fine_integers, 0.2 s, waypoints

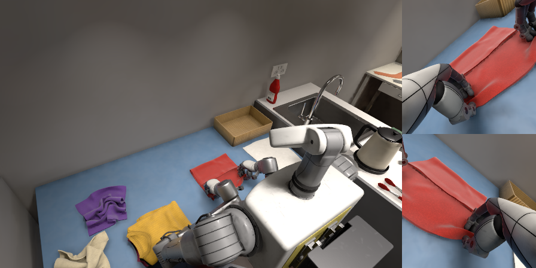R 462 -262 16, 3 1 -100, 100 6 3, 15, tips 17 41 130, 24 71 134, 7 74 134, -12 76 132. L 445 -46 16, 3 -1 -100, -99 10 -3, 16, tips 17 -40 130, 24 -71 134, 6 -75 133, -12 -75 131. Base. Camera -120 446 1081, 63 -42 -66, -52 -85 5
46188,-26188,1558,21413,22751,388,1501,1740,4132,13010,2399,7083,13361,671,7423,13368,-1160,7551,13151,44527,-4569,1630,-20968,23175,-360,1635,1725,-4040,13015,2422,-7084,13355,631,-7506,13344,-1173,-7494,13125,0,0,0

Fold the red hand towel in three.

46357,-26202,1343,21429,22750,369,0,1740,5132,12710,2399,6183,13161,671,6823,13268,-1160,7051,13151,44705,-4556,1493,-20966,23167,-372,0,1725,-5140,12715,2322,-6284,13255,631,-6906,13344,-1173,-7194,13125,10,1,-1
